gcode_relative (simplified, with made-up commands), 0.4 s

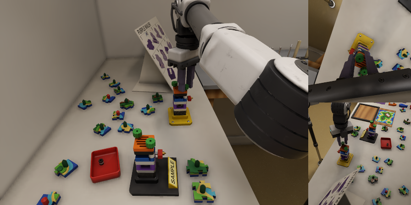R 616 -297 129, 1 -1 -100, 80 59 0, 26. Base. Camera 740 219 386, -4 -86 -51, -100 8 -5

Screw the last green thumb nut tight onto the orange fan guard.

G91 G1 X-0.1 Y-0.1 Z-0.4 A0.0 B0.6 C51.3 S33.0
